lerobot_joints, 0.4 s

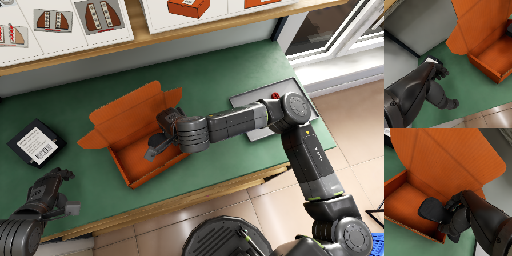R joints 105 24 -72 100 61 -101 73, 551 -55 981, -1 0 -100, 100 -8 -1, 42, tips 15 11 125, 21 68 126, 4 68 127, -13 66 121, -27 59 109. L joints 115 59 -85 97 90 -70 26, 567 260 990, -4 -11 -99, -96 28 1, 73, tips 15 -3 124, 21 -91 126, 4 -91 125, -12 -91 122, -28 -93 108. Torso joints 176. Base. Camera 308 65 1652, 29 -26 -92, -61 -79 3
{"right_j1.pos": 104.7, "right_j2.pos": 23.7, "right_j3.pos": -71.9, "right_j4.pos": 99.6, "right_j5.pos": 61.1, "right_j6.pos": -100.8, "right_j7.pos": 72.6, "right_grip.pos": 44, "right_thumb_x.pos": 15.0, "right_thumb_y.pos": 10.7, "right_thumb_z.pos": 124.8, "right_index_x.pos": 21.0, "right_index_y.pos": 67.8, "right_index_z.pos": 126.4, "right_middle_x.pos": 4.4, "right_middle_y.pos": 67.8, "right_middle_z.pos": 127.2, "right_ring_x.pos": -12.8, "right_ring_y.pos": 65.9, "right_ring_z.pos": 120.9, "right_little_x.pos": -27.4, "right_little_y.pos": 59.4, "right_little_z.pos": 109.4, "left_j1.pos": 114.9, "left_j2.pos": 58.7, "left_j3.pos": -85.2, "left_j4.pos": 96.8, "left_j5.pos": 90.2, "left_j6.pos": -70.4, "left_j7.pos": 26.3, "left_grip.pos": 76, "left_thumb_x.pos": 15.0, "left_thumb_y.pos": -2.7, "left_thumb_z.pos": 124.1, "left_index_x.pos": 20.7, "left_index_y.pos": -91.1, "left_index_z.pos": 125.6, "left_middle_x.pos": 4.2, "left_middle_y.pos": -90.8, "left_middle_z.pos": 124.9, "left_ring_x.pos": -12.4, "left_ring_y.pos": -91.0, "left_ring_z.pos": 121.7, "left_little_x.pos": -27.6, "left_little_y.pos": -92.6, "left_little_z.pos": 108.0, "t1.pos": 175.7, "forward.pos": 0.0, "left.pos": 0.0, "turn_left.pos": 0.0}

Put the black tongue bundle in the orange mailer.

{"right_j1.pos": 102.5, "right_j2.pos": 13.8, "right_j3.pos": -74.9, "right_j4.pos": 91.3, "right_j5.pos": 56.1, "right_j6.pos": -98.4, "right_j7.pos": 75.2, "right_grip.pos": 28, "right_thumb_x.pos": 16.7, "right_thumb_y.pos": 38.3, "right_thumb_z.pos": 120.4, "right_index_x.pos": 20.5, "right_index_y.pos": 53.8, "right_index_z.pos": 122.5, "right_middle_x.pos": 4.5, "right_middle_y.pos": 57.4, "right_middle_z.pos": 123.7, "right_ring_x.pos": -12.8, "right_ring_y.pos": 64.6, "right_ring_z.pos": 120.5, "right_little_x.pos": -27.4, "right_little_y.pos": 59.4, "right_little_z.pos": 109.4, "left_j1.pos": 114.9, "left_j2.pos": 58.7, "left_j3.pos": -85.2, "left_j4.pos": 96.8, "left_j5.pos": 90.2, "left_j6.pos": -70.4, "left_j7.pos": 26.4, "left_grip.pos": 76, "left_thumb_x.pos": 15.1, "left_thumb_y.pos": -2.8, "left_thumb_z.pos": 124.1, "left_index_x.pos": 20.7, "left_index_y.pos": -91.3, "left_index_z.pos": 125.0, "left_middle_x.pos": 4.3, "left_middle_y.pos": -91.0, "left_middle_z.pos": 124.9, "left_ring_x.pos": -12.9, "left_ring_y.pos": -91.3, "left_ring_z.pos": 121.7, "left_little_x.pos": -27.6, "left_little_y.pos": -92.3, "left_little_z.pos": 108.1, "t1.pos": 175.8, "forward.pos": 0.1, "left.pos": 0.0, "turn_left.pos": 0.0}
